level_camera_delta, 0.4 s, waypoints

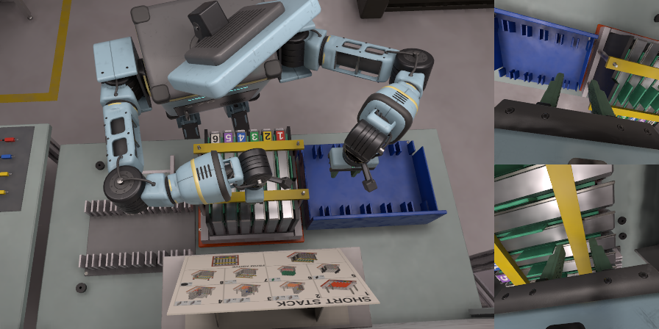R 24 1084 341, -1 100 0, 5 0 -100, 42. L 270 997 371, 0 100 0, -100 0 -5, 44. Base. Camera 2119, 1 93 37, 100 -1 0

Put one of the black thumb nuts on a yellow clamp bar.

R497453510500512496503 L500500500500500500500 B500500500
